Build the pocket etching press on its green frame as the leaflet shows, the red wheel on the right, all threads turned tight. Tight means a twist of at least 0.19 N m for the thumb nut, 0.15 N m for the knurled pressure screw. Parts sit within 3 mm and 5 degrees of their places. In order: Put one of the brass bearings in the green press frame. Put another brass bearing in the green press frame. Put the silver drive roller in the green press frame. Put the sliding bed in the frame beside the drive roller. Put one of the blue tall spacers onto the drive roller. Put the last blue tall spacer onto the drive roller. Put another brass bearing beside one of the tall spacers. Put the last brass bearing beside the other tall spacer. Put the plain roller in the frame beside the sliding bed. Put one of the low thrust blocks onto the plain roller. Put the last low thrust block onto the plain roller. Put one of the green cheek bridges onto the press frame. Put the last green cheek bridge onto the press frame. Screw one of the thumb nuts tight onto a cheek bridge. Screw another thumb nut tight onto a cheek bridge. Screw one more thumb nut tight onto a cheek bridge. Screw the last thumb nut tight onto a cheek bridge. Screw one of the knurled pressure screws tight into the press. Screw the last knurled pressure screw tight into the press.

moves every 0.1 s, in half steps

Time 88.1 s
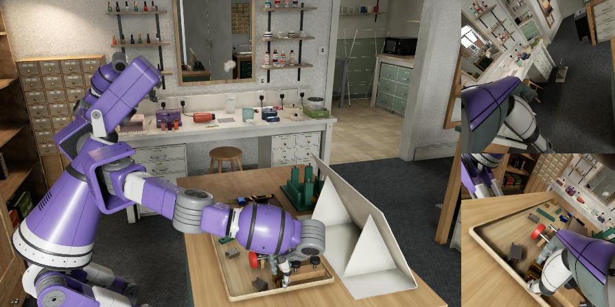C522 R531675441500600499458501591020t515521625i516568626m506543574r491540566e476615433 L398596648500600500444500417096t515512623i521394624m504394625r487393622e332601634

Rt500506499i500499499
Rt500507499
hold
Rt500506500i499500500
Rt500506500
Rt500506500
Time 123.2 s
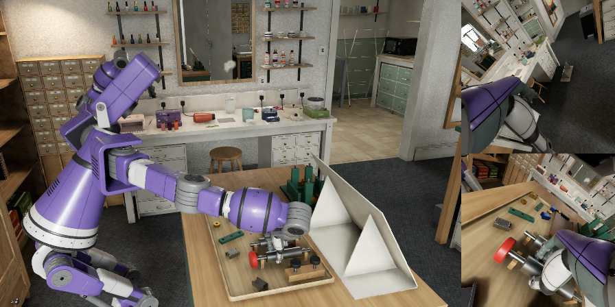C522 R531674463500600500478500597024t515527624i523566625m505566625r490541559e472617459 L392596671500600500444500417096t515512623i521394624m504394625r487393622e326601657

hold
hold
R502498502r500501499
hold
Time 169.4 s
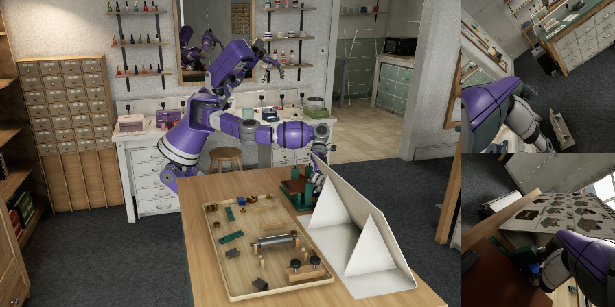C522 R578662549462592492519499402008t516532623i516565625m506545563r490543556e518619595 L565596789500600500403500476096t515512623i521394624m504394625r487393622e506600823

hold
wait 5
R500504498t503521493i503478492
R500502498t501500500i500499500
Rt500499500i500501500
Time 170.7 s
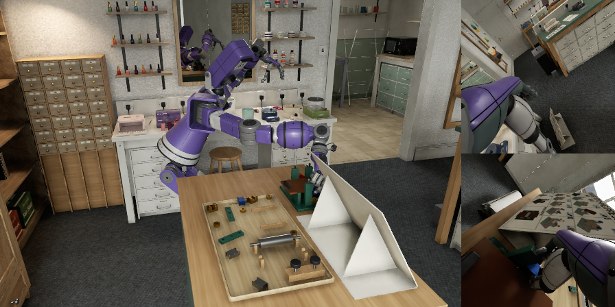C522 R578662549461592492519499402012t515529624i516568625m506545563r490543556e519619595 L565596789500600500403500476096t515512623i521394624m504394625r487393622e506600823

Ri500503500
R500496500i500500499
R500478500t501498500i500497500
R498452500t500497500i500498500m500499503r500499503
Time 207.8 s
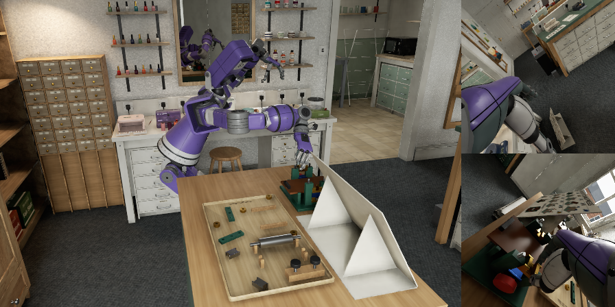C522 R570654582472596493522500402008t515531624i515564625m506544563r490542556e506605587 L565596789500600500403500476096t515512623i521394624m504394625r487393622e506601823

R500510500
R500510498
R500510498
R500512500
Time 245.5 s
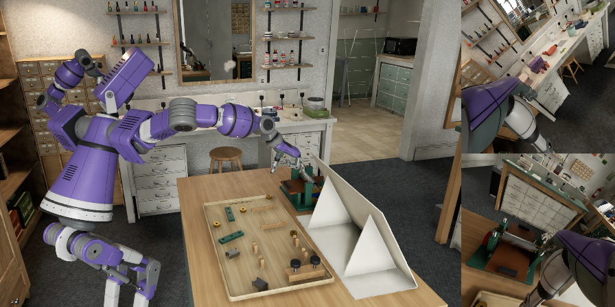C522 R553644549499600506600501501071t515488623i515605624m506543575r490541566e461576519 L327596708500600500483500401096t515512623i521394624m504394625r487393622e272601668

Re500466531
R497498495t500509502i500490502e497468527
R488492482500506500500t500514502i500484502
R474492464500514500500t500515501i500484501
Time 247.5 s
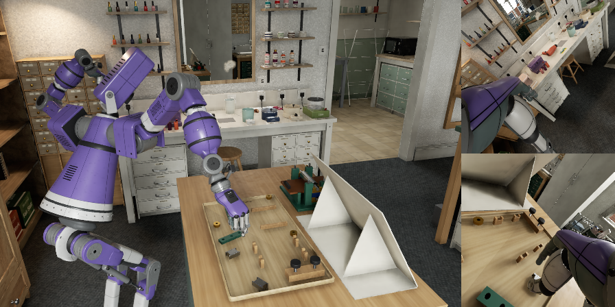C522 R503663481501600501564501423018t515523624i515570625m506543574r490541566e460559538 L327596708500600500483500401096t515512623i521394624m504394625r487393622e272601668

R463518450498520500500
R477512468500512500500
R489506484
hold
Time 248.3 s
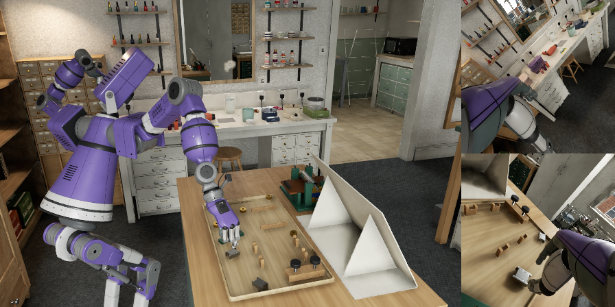C522 R496666471500600500554500416019t515523624i515570625m506543574r490541566e461562535 L327596708500600500483500401096t515512623i521394624m504394625r487393622e272601668

R496532501
R496538501
R498536498
R500532498
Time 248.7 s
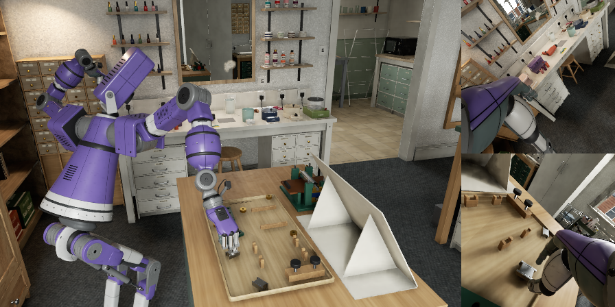C522 R495674471500600500554500416019t515523624i515570625m506543574r490541566e469569537 L327596708500600500483500401096t515512623i521394624m504394625r487393622e272601668

R500528500
R500516500
hold
R500500500
hold
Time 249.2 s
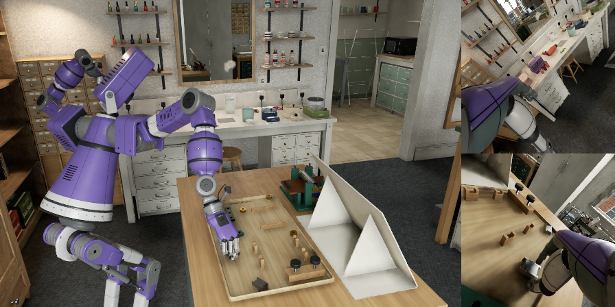C522 R495677471500600500554500416019t515523624i515570625m506543574r490541566e471573537 L327596708500600500483500401096t515512623i521394624m504394625r487393622e272601668

Rt501503500i500497500
Rt501505500i500495500
Rt500505500i500495500
Rt500504500i500495500
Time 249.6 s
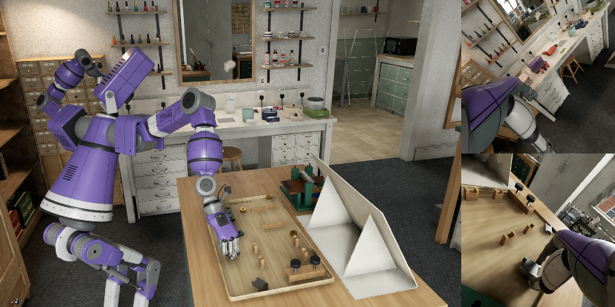C522 R495677471500600500554500416012t515528624i515566626m506543574r490541566e471573537 L327596708500600500483500401096t515512623i521394624m504394625r487393622e272601668

Rt500503500i500497500
Rt501506499i501492498r500500499
Rt502522492i504476491m500500497r500500497
Rt504537483i507463481
Rt505541479i508461477m500500497r500500497
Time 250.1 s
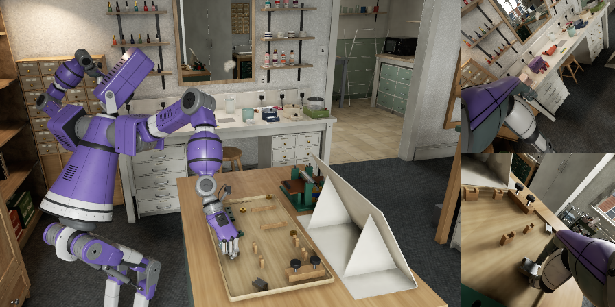C522 R495678471500600500554500416008t515530624i516564625m506543572r490541564e471573537 L327596708500600500483500401096t515512623i521394624m504394625r487393622e272601668

Ri508459477m500500497r500500497
Rm500500497
Rm500500497r500500497
Rm500500497
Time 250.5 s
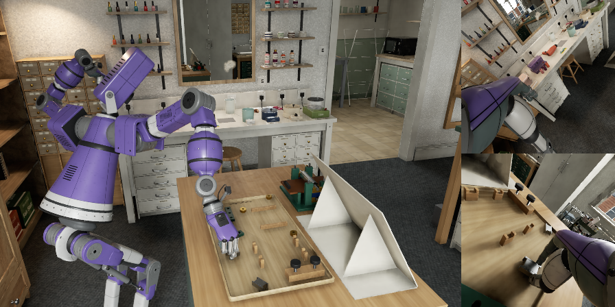C522 R495678471500600500554500416008t515531624i515564625m506543568r490541560e471573537 L327596708500600500483500401096t515512623i521394624m504394625r487393622e272601668

R500496500m500500497r500501497
R500484500
R500468500t505539480m500500497r500501498
R500454500
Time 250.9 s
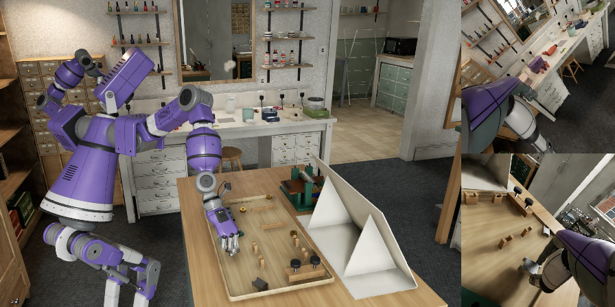C522 R495673471500600500554500416008t515531624i515564625m506544565r490542557e469570537 L327596708500600500483500401096t515512623i521394624m504394625r487393622e272601668

R500448500m500501498r500501498
R500456500
R500468500
R500484500
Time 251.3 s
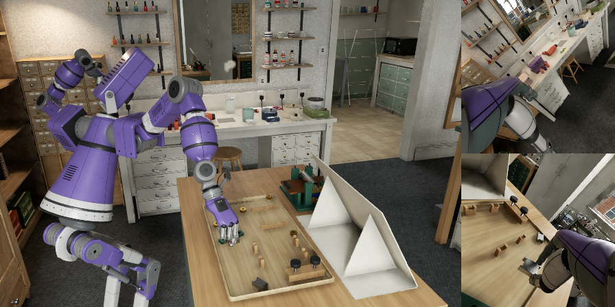C522 R495664471500600499554499416008t515531624i515564625m506544563r490543556e461562536 L327596708500600500483500401096t515512623i521394624m504394625r487393622e272601668

hold
hold
B499499501
B496495506
B491488516
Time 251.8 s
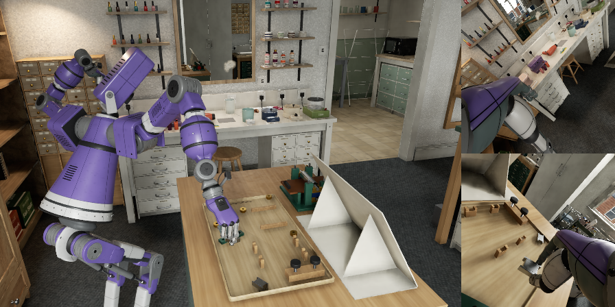C522 R496664472500600499554500416008t515531624i515564625m506544563r490543556e461561535 L327597707500600500483500401096t515512623i521394624m504394625r487393622e272601666

B485480528
B480473536
B477469541
B476469542
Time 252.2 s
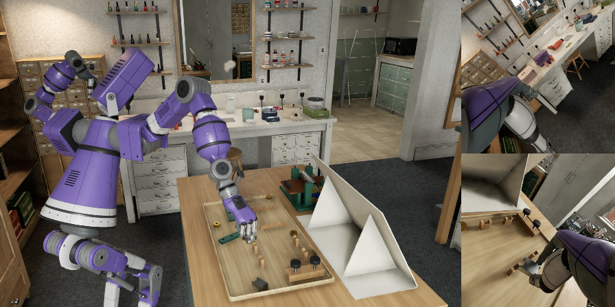C522 R511664473500600500562500422008t515531624i515564625m506544563r490543556e470561534 L319596691500600500494500400096t515512623i521394624m504394625r487393622e269601645

R500500500 B479472538
B482477532
B488484522
B495493511
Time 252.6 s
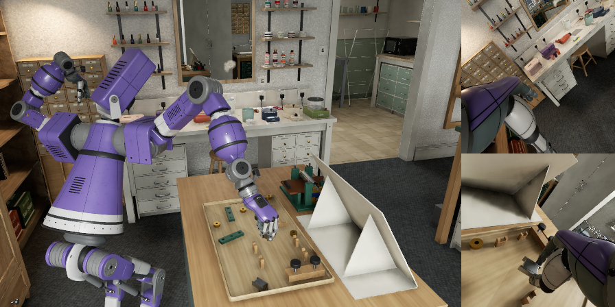C522 R526665476500600500570500428008t515531624i515564625m506544563r490543556e478561533 L313596674500600500503500400096t515512623i521394624m504394625r487393622e267601624

hold
hold
hold
hold
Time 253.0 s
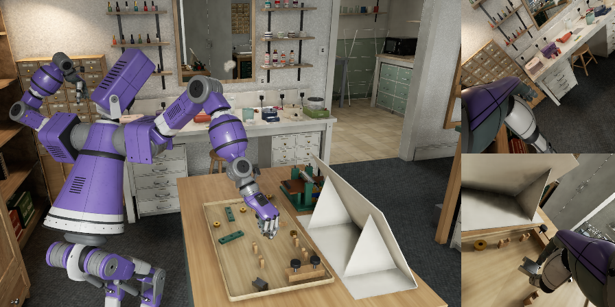C522 R526664478500600500570500429008t515531624i515564625m506544563r490543556e478561533 L312596674500600500504500400096t515512623i521394624m504394625r487393622e267601624

hold
hold
hold
hold
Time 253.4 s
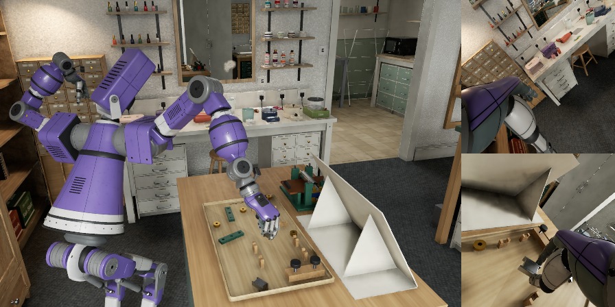C522 R526664477500600500570500429008t515531624i515564625m506544563r490543556e478561533 L313596674500600500504500400096t515512623i521394624m504394625r487393622e267601623

Re509504513
Re517510523
Re520514529
Re523518532
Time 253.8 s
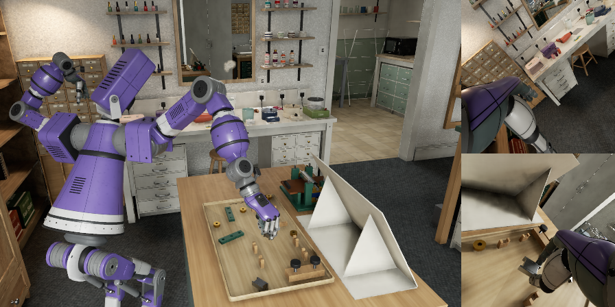C522 R526664477500600500570500429008t515531624i515564625m506544563r490543556e481563537 L313596674500600500504500400096t515512623i521394624m504394625r487393622e267601623

Re526522538
Re529526541
Re529530541
R500500500e529534541
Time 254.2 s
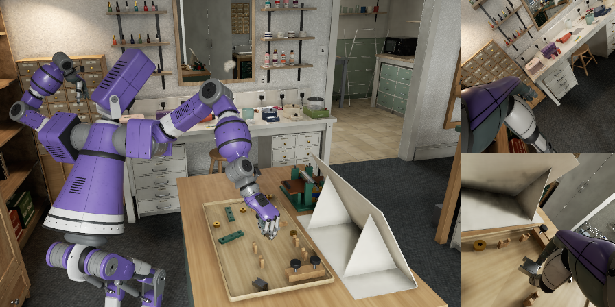C522 R526664477500600500570500428008t515531624i515564625m506544563r490543556e487568546 L313596674500600500504500400096t515512623i521394624m504394625r487393622e267601623

Re528538539
Re526542538
R500500500t504539480i509458476m500501499e523542534
Re523546532
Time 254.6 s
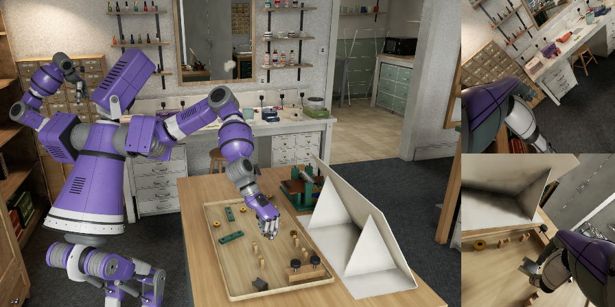C522 R526664477500600500570500428008t515531624i515564625m507545563r490543556e493577554 L313596674500600500504500400096t515512623i521394624m504394625r487393622e267601623

Re522548530
Re520550529
Re517550523
R500486500
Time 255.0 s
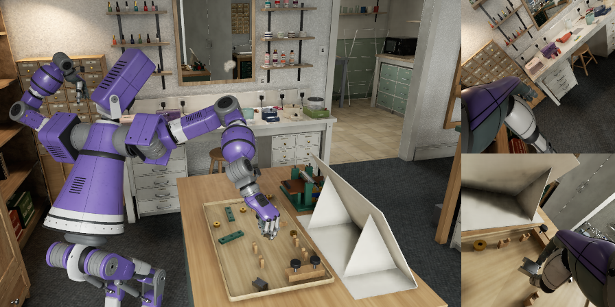C522 R526664477500600499570500428009t515531623i515564625m507545562r490543556e497588560 L313596674500600500504500400096t515512623i521394624m504394625r487393622e267601623

R500466500
R498446500e495490513
R498432500e496496519
R500424500e497498515
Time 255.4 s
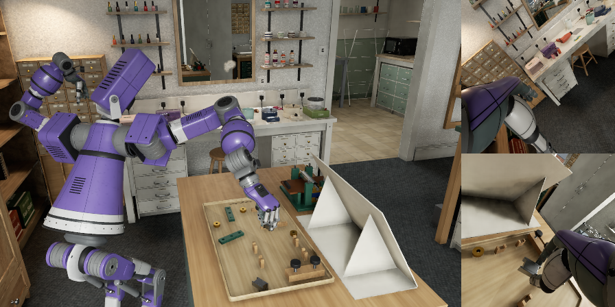C522 R526654477500600500570499428009t515531623i515564625m507545562r490543556e497587563 L313596674500600500504500400096t515512623i521394624m504394625r487393622e267601623

R502422500
R500428500
R500430500
R500442500
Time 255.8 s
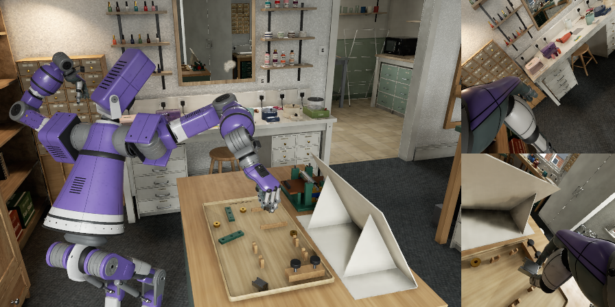C522 R526638477500600499570499428009t514531623i515564625m507545562r490543556e495584565 L313596674500600500504500400096t515512623i521394624m504394625r487393622e267601623

R500458500
R500476500
hold
hold
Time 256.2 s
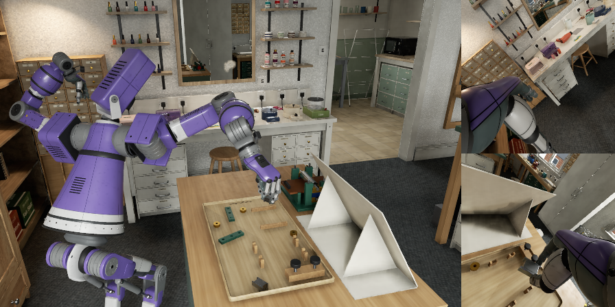C522 R526632477500600500570500428009t514531623i515564625m507545562r490543556e495583565 L313596674500600500504500400096t515512623i521394624m504394625r487393622e267601623

hold
B501501499
B502503497
B505507493
B508511489
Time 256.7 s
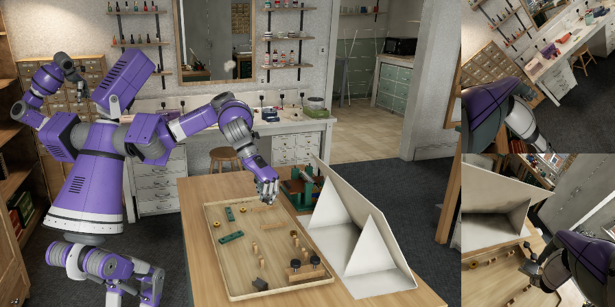C522 R523632477500600500569500427009t514531623i515564625m507545562r490543556e494583566 L313596676500600500502500400096t515512623i521394624m504394625r487393622e267601626

B511515485
B513519482
B516522478
B519526475
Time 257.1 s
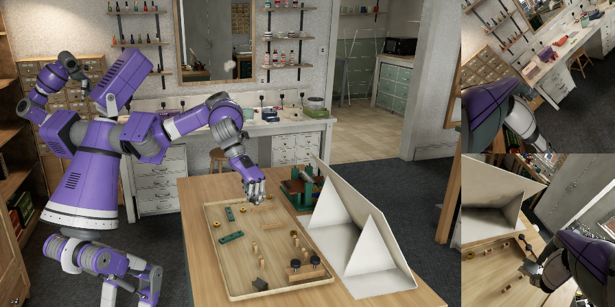C522 R513632477500600500564500423009t514531623i515564625m507545562r490543556e489583567 L315596688500600500496500400096t515512623i521394624m504394625r487393622e266601639

B521529472
B522531469
B524532467
B525534466
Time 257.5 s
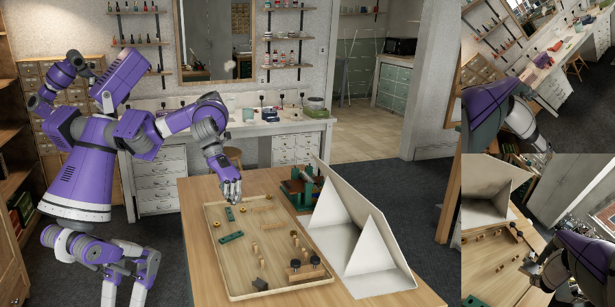C522 R495632478500600500557500418009t514531623i515564625m507545562r490543556e481583569 L318596707500600500487500401096t515512623i521394624m504394625r487393622e265601662

B526536464
B527537463
B528537463
B528538462
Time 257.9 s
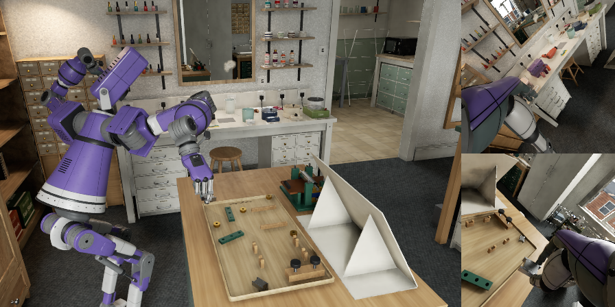C522 R475632481500600500547500412009t514531623i515564625m507545562r490543556e471583574 L325596729500600500476500403096t515512623i521394624m504394625r487393622e267601690

B528537463
B527536464
B526535465
B524532467
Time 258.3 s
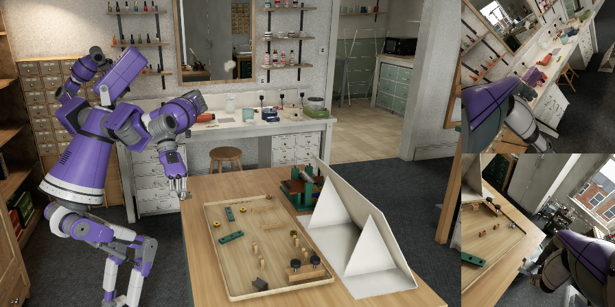C522 R456632486500600500537500407009t514531623i515564625m507545562r490543556e462583579 L334596749500600500465500406096t515512623i521394624m504394625r487393622e272601717

B522531469
B520528472
B518526475
B516522478
